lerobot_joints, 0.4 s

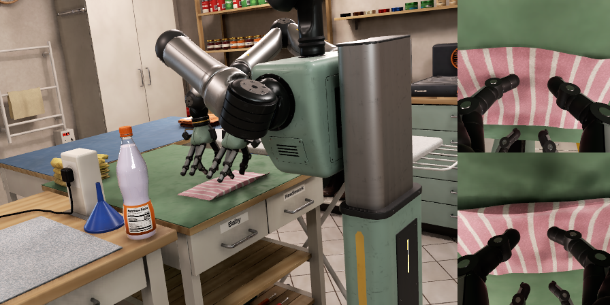R joints 117 21 -111 128 -68 6 105, 411 -68 910, 13 0 -99, 0 100 0, 29, tips 0 -24 145, 23 103 129, 0 23 147, -23 103 129. L joints 117 -9 -127 76 -56 43 -93, 531 -68 910, -12 0 -99, -1 -100 0, 30, tips 0 25 145, 23 -101 131, 0 -23 146, -23 -103 129. Torso joints 664. Base. Camera -626 1034 1347, 67 -70 -24, -73 -67 -10
{"right_j1.pos": 117.3, "right_j2.pos": 20.7, "right_j3.pos": -111.1, "right_j4.pos": 128.2, "right_j5.pos": -68.0, "right_j6.pos": 6.4, "right_j7.pos": 105.4, "right_grip.pos": 23, "right_thumb_x.pos": 0.0, "right_thumb_y.pos": -24.5, "right_thumb_z.pos": 145.1, "right_index_x.pos": 23.0, "right_index_y.pos": 102.6, "right_index_z.pos": 129.2, "right_middle_x.pos": 0.0, "right_middle_y.pos": 22.6, "right_middle_z.pos": 146.6, "right_ring_x.pos": -23.0, "right_ring_y.pos": 102.5, "right_ring_z.pos": 129.2, "left_j1.pos": 117.5, "left_j2.pos": -9.5, "left_j3.pos": -127.0, "left_j4.pos": 75.7, "left_j5.pos": -55.6, "left_j6.pos": 42.7, "left_j7.pos": -93.4, "left_grip.pos": 24, "left_thumb_x.pos": 0.0, "left_thumb_y.pos": 24.7, "left_thumb_z.pos": 144.5, "left_index_x.pos": 23.0, "left_index_y.pos": -101.0, "left_index_z.pos": 130.7, "left_middle_x.pos": 0.0, "left_middle_y.pos": -23.3, "left_middle_z.pos": 146.2, "left_ring_x.pos": -23.0, "left_ring_y.pos": -102.6, "left_ring_z.pos": 129.2, "t1.pos": 663.6, "forward.pos": 0.0, "left.pos": 0.0, "turn_left.pos": 0.0}

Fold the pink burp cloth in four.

{"right_j1.pos": 115.2, "right_j2.pos": 21.0, "right_j3.pos": -112.8, "right_j4.pos": 127.6, "right_j5.pos": -67.3, "right_j6.pos": 3.0, "right_j7.pos": 104.2, "right_grip.pos": 24, "right_thumb_x.pos": 0.0, "right_thumb_y.pos": -25.0, "right_thumb_z.pos": 144.5, "right_index_x.pos": 23.0, "right_index_y.pos": 102.9, "right_index_z.pos": 129.2, "right_middle_x.pos": 0.0, "right_middle_y.pos": 23.5, "right_middle_z.pos": 146.4, "right_ring_x.pos": -23.0, "right_ring_y.pos": 102.9, "right_ring_z.pos": 128.8, "left_j1.pos": 115.6, "left_j2.pos": -9.5, "left_j3.pos": -127.4, "left_j4.pos": 75.9, "left_j5.pos": -54.7, "left_j6.pos": 40.8, "left_j7.pos": -92.9, "left_grip.pos": 24, "left_thumb_x.pos": 0.0, "left_thumb_y.pos": 25.6, "left_thumb_z.pos": 144.4, "left_index_x.pos": 23.0, "left_index_y.pos": -103.2, "left_index_z.pos": 128.5, "left_middle_x.pos": 0.0, "left_middle_y.pos": -24.0, "left_middle_z.pos": 146.2, "left_ring_x.pos": -23.0, "left_ring_y.pos": -102.5, "left_ring_z.pos": 129.0, "t1.pos": 663.6, "forward.pos": 0.1, "left.pos": 0.0, "turn_left.pos": 0.0}
